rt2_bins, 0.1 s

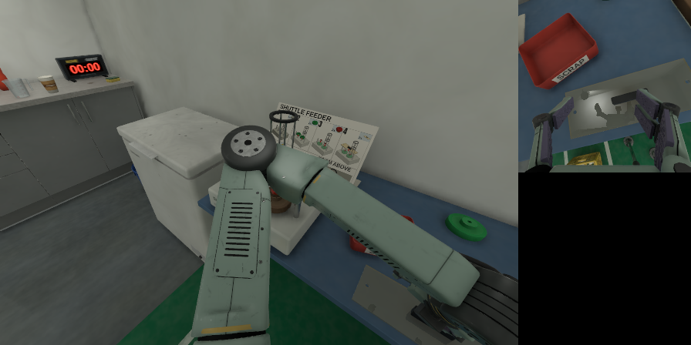R 318 -418 40, 28 -45 -85, -94 -31 -15, 96. Base. Camera 239 -28 513, 76 -25 -59, -31 -95 0

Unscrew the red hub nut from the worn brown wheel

0 142 136 137 139 120 106 135 128 128 128
